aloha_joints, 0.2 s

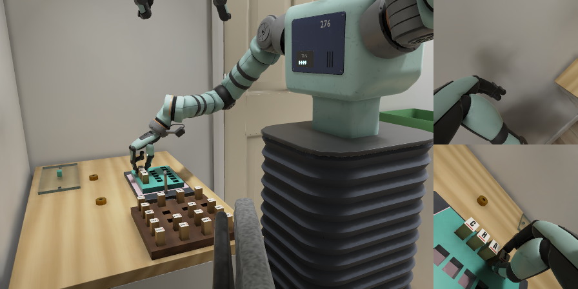R joints 15 48 -29 110 39 -76 68, 463 -284 31, 6 -4 -100, 100 -4 6, 4, tips 13 29 104, 14 52 105, 6 38 53. L joints 89 82 -59 110 109 -95 80, 498 266 401, 0 0 -100, -100 0 0, 81, tips 13 10 103, 18 -89 104, 3 -90 105. Torso joints 308. Base. Camera 638 671 350, -39 -89 -25, -92 40 -1
[1.561, 1.429, -1.036, 1.925, 1.910, -1.652, 1.397, 1.00, 0.013, 0.010, 0.103, 0.018, -0.089, 0.104, 0.003, -0.090, 0.105, 0.265, 0.831, -0.500, 1.925, 0.677, -1.327, 1.180, 0.04, 0.013, 0.029, 0.104, 0.014, 0.052, 0.105, 0.006, 0.038, 0.053, 0.308, 0.000, 0.000, 0.000]

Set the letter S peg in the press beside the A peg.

[1.561, 1.429, -1.036, 1.925, 1.911, -1.652, 1.397, 1.00, 0.013, 0.010, 0.103, 0.018, -0.089, 0.104, 0.003, -0.090, 0.105, 0.265, 0.830, -0.500, 1.925, 0.677, -1.327, 1.180, 0.02, 0.013, 0.028, 0.104, 0.014, 0.053, 0.105, 0.006, 0.037, 0.053, 0.308, 0.000, 0.000, 0.000]
